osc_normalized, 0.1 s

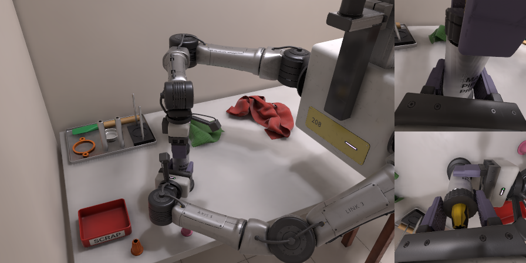R 453 -217 156, 0 0 -100, 52 86 0, 53. L 453 -217 79, -67 -74 -7, -74 67 0, 49. Base. Camera 756 454 742, -38 -72 -58, -88 47 1

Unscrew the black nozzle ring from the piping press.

[0.000, 0.000, 0.000, 0.000, 0.001, 0.319, 0.11, 0.000, 0.000, 0.000, 0.000, 0.000, 0.000, 0.19, 0.000, 0.000, 0.000]
